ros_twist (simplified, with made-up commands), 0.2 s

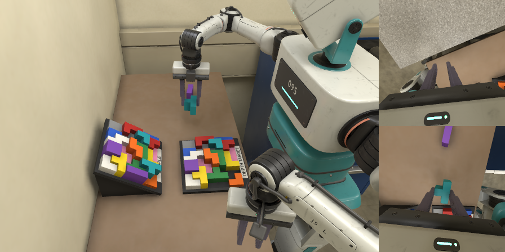R 365 -304 110, 1 0 -100, -98 22 -1, 47. L 329 281 138, 0 0 -100, 94 -34 0, 31. Base. Camera 526 560 778, -13 -73 -67, -99 17 1

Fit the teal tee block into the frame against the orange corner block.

right_twist: {linear: {x: -0.066, y: 0.215, z: 0.001}, angular: {x: -0.02, y: 0.02, z: 1.22}}
right_gripper: {position: 0.038}
left_twist: {linear: {x: 0.000, y: 0.000, z: 0.000}, angular: {x: 0.00, y: 0.00, z: 0.00}}
left_gripper: {position: 0.031}
cmd_vel: {linear: {x: 0.000, y: 0.000}, angular: {z: 0.00}}
